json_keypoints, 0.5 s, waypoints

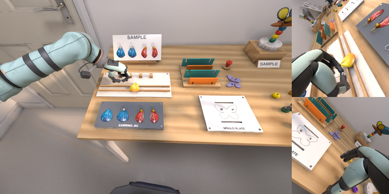R 418 -373 92, 0 0 -100, 100 0 0, 81, tips 13 -10 103, 18 89 104, 3 90 105. L 560 180 48, 1 0 -100, -36 93 0, 2, tips 15 -26 90, 16 -45 92, 6 -37 56. Base. Head 9 38. Camera 223 13 426, 58 12 -81, 14 -99 -4
{"right": {"points": [418.1, -373.1, 212.1, 367.8, -372.9, 92.1, 468.4, -373.0, 92.1], "thumb": [12.6, -10.3, 103.3], "index": [17.8, 89.0, 104.3], "middle": [3.4, 89.6, 105.3]}, "left": {"points": [558.8, 179.9, 168.1, 556.3, 190.8, 48.1, 564.4, 169.8, 48.1], "thumb": [14.7, -26.3, 90.2], "index": [16.2, -45.4, 92.3], "middle": [5.7, -37.2, 56.1]}, "base": [0.0, 0.0, 0.000], "head": [0.151, 0.661]}

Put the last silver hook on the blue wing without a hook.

{"right": {"points": [418.8, -372.9, 212.0, 368.3, -372.7, 92.1, 468.9, -372.8, 92.0]}, "left": {"points": [449.5, 202.8, 157.8, 445.9, 212.4, 37.8, 453.2, 193.7, 37.7], "thumb": [14.4, -27.8, 88.8], "index": [16.1, -42.4, 90.1], "middle": [5.7, -37.3, 55.9]}, "base": [0.1, -0.3, 0.001], "head": [0.150, 0.661]}
